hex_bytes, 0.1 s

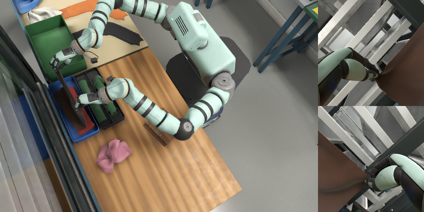R -359 927 571, -48 83 -27, -73 -55 -40, 0, tips 13 39 102, 17 46 105, 4 45 103. L -245 914 387, -54 82 -19, 77 57 27, 0, tips 13 -39 105, 18 -43 106, 3 -35 103. Base. Camera 1938, 8 91 40, 100 -8 0

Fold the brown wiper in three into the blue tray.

7FF7C6810800800800FFF80080080080080080080080080080782F80B800800800FF5800800800800800800800800800800800800
